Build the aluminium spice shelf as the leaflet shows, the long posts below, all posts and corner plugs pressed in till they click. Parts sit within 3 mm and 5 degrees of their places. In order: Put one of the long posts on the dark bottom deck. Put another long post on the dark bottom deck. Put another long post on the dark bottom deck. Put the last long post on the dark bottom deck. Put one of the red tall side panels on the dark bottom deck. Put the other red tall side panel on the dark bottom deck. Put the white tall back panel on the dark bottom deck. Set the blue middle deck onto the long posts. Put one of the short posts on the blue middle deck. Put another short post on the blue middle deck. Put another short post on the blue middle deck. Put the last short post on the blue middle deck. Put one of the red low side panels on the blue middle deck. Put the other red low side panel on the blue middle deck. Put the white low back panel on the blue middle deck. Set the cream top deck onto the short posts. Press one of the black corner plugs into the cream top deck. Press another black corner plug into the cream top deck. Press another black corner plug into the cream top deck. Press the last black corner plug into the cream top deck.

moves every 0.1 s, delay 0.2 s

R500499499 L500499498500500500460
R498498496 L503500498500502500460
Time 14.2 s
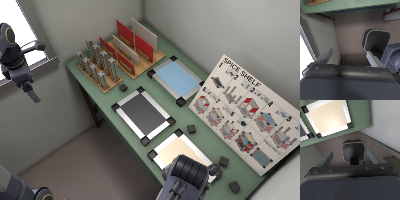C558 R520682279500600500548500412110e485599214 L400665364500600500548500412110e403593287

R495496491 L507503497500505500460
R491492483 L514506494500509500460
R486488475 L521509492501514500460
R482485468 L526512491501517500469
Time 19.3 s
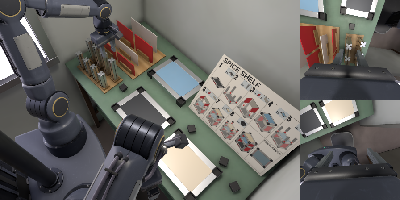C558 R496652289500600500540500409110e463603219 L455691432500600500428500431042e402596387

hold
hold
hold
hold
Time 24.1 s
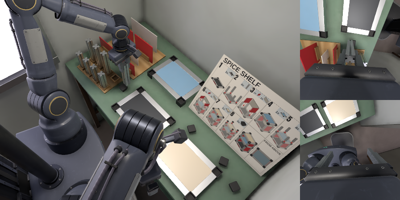C558 R496652290500600500540500408110e463603220 L477702412500600500427500432025e413600398

L542500463500502500500
L541500463
L540500463
L541500463500501499500e539513503
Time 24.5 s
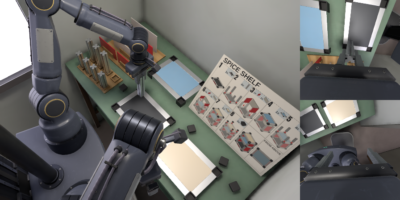C558 R496652290500600500540500408110e463603220 L494702397499600501426500433025e427604401

L542500462500502499500
L540501464
L540501463499502500500
L534502469
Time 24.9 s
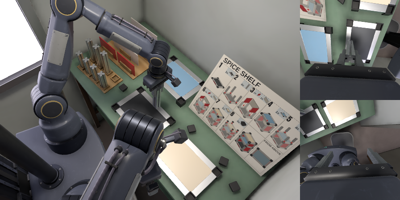C558 R496652290500600500540500408110e463603220 L512703381500600501424500435025e445610400

L526505476500501499500
L515506486
L506505494
L500504499
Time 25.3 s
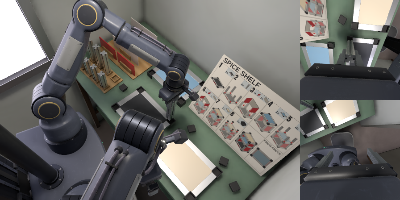C558 R496652290500600500540500408110e463603220 L524705370500600500423500436025e457615396

hold
L499500500
hold
hold
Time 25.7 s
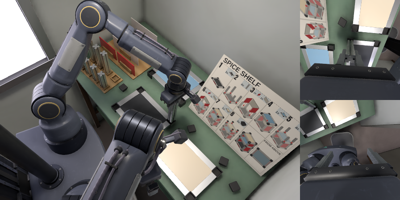C558 R496652290500600500540500408110e463603220 L524706369500600500423500436025e458615396

hold
L498502500
L498506500
L498509501
L499509501
L499509500
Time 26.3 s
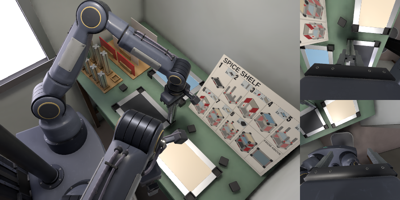C558 R496652290500600500540500408110e463603220 L524709370500600500423500436025e458616396

L499507500
L499504500
hold
hold
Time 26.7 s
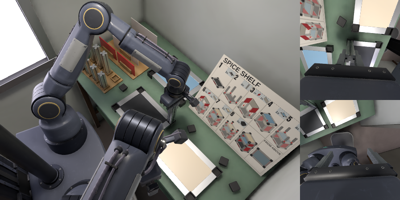C558 R496652290500600500540500408110e463603220 L524711370500600500423500436025e459617396

L499505500
L499508500
L499510500
L499512500
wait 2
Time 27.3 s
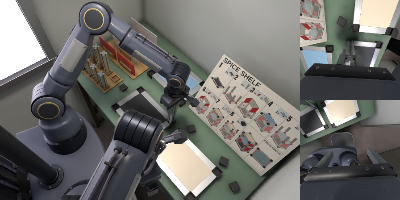C558 R496652290500600500540500408110e463603220 L524711370500600500423500436025e460617396

L499508500
L499504500
L499503500
hold
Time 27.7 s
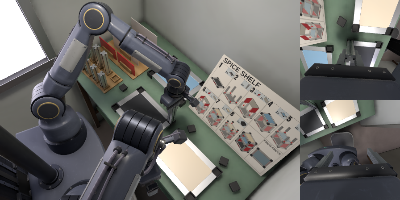C558 R496652290500600500540500408110e463603220 L524711370500600500423500436025e460617396

hold
L499500500
L499497500
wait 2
R498499500500500500460 L499497500500500500517
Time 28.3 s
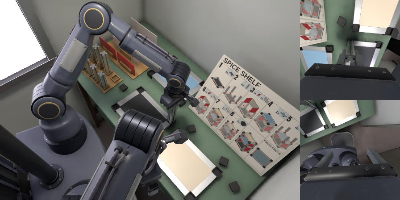C558 R496652290500600500540500408110e463603220 L524711370500600500423500436025e460617396

hold
hold
hold
hold
hold
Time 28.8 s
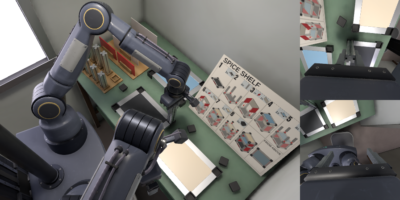C558 R496652290500600500540500408093e463603220 L524711370500600500423500436040e459617396

hold
hold
L499498500
R499500500 L499492500
L498484500
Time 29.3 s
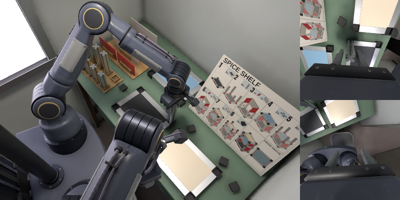C558 R496652290500600500540500408070e463603220 L524711370500600500423500436042e459617396

R500500501 L494475504
R501499501 L488470509
R501499502 L478478519500499500500
R501500502 L468489528
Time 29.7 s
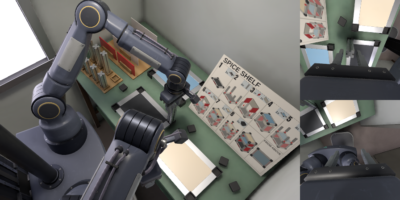C558 R496652290500600500540500409070e463603220 L523703371500600500423500436042e454612396

R502500503 L461496534500499500500
R503499503 L458498536500499500500
R504499503 L458500537
R504500503 L457500538500499500500
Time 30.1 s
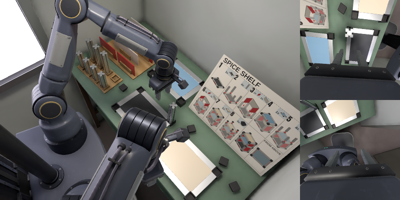C558 R497652291500600500540500408070e463602222 L509698383500600500424500435042e438606400

R504500503 L458500537500499500500
R504499503 L458499536500498501500
R504499503 L458499536
R504500503 L457499537
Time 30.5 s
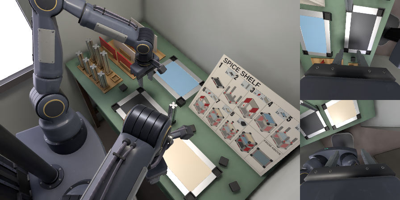C558 R499652293500600500540500408070e463600225 L492699399501600500425501434042e421602400

R504500503 L457500537500499500500
R504500502 L459500536
R504500502 L457500538500498500500
R503500503 L458499537
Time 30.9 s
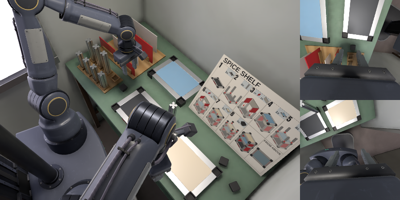C558 R502652294500600500540500408070e463599227 L474699415500600500426500432042e409599395

R502499502 L458499537
R502499501 L459499535501499501500
R502499501 L464500530
R501500501 L471500525
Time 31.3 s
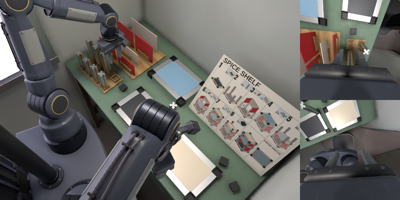C558 R503652295500600500540500408070e463598229 L456699432500600499427500431042e404597392

L480500517500499500500
R500500500 L490499509
L496499502
hold
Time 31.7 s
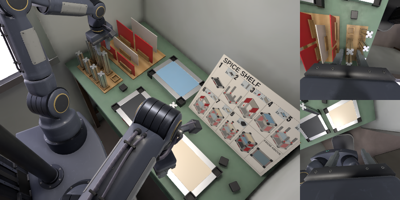C558 R504652296500600500540500408070e463598230 L446699441500600500428500430042e403597392

hold
hold
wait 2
L500506499
L501514499
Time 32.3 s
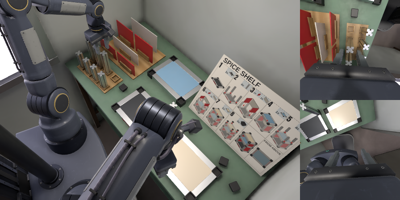C558 R504652296500600500540500408070e463598230 L445699442500600500428500430042e403597392

L500522499
L500526499
L499524499
L499516499e500506510
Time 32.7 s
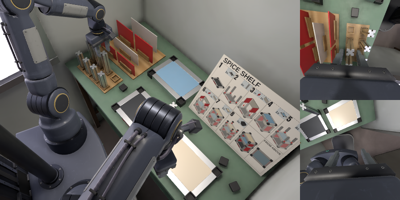C558 R504652296500600500540500408070e463598230 L446706441500600500428500430042e405599396

L499507499
hold
hold
L500499499
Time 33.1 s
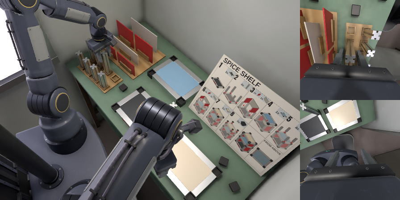C558 R504652296500600500540500408070e463598230 L446712441500600500428500430042e405601399

hold
L500499499500501500460
L499499499500501500460
L499499500500500500460
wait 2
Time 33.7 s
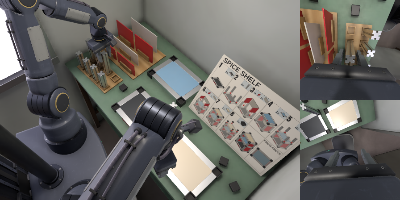C558 R504652296500600500540500408070e463598230 L446712441500600500428500431042e405601399

L500500499501500500473
hold
hold
hold
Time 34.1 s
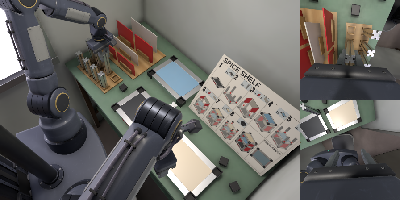C558 R504652296500600500540500408070e463598230 L446712441500600500428500431025e405601399

L499499500
L499496500
L499491499
L503485497
L509479493
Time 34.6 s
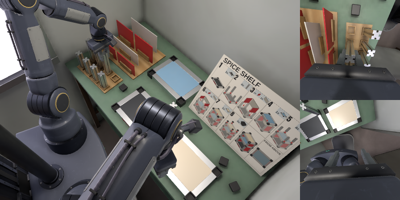C558 R504652296500600500540500408070e463598230 L446711442500600500428500431025e405601398

L518480487500501500500
L530486479500502500500
L538492473500502500500
L542495470499502500500
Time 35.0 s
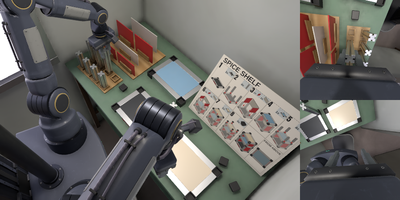C558 R504652296500600500540500408070e463598230 L451704438500600501427500431025e405599395

L543497470499502499500
L545499469500502499500
L544500470500502500500
L543501470500502500500
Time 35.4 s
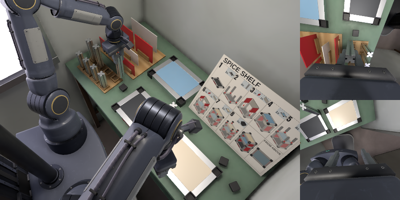C558 R504652296500600500540500408070e463598230 L469702425500600500426500433025e411601399

L535504475500502499500
L526507481
L516507488
L507506495
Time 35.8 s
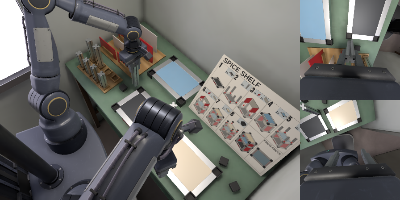C558 R504652296500600500540500408070e463598230 L487704413500600500424500436025e421604403

L501503499500501500500
hold
hold
hold
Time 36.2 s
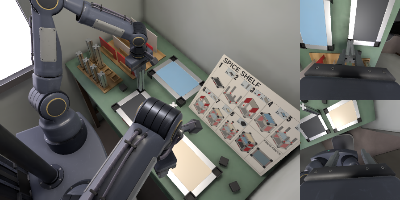C558 R504652296500600500540500408070e463598230 L489706412500600500423500436025e424605404

L499499499
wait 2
L498502500
L498505500
L498508500
L499508500
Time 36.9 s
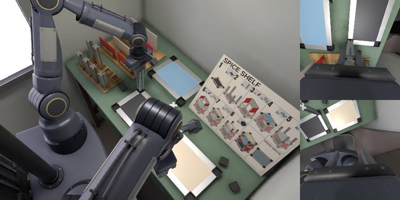C558 R504652296500600500540500408070e463598230 L489708412500600500423500436025e424605404

L499508500
L499506499
L499504499
hold
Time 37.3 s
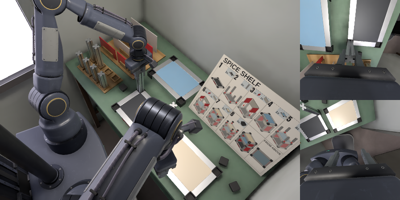C558 R504652296500600500540500408070e463598230 L489711412500600500423500436025e425606405

hold
L499504500
L499508500
L499510500
L499512500
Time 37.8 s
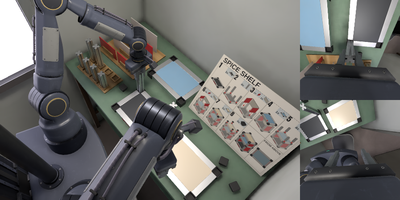C558 R504652296500600500540500408070e463598230 L489711412500600500423500436025e426607406

hold
hold
L498508500
L498504500
